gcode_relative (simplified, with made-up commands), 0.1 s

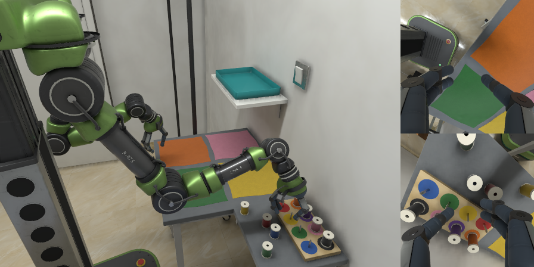R 619 -351 95, 1 0 -100, -48 88 0, 43, tips 0 -31 145, 12 30 147, -12 30 147. L 328 191 132, 0 0 -100, 94 34 0, 46, tips 0 32 146, 12 -31 147, -12 -31 147. Base. Camera 106 -830 777, 34 80 -50, 91 -41 -3

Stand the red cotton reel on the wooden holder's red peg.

T1 G91 G1 X-6.9 Y9.7 Z-6.9 A-0.1 B0.1 C0.7 S43.6
T2 G91 G1 X0.0 Y0.0 Z0.0 A0.0 B0.0 C0.0 S46.6
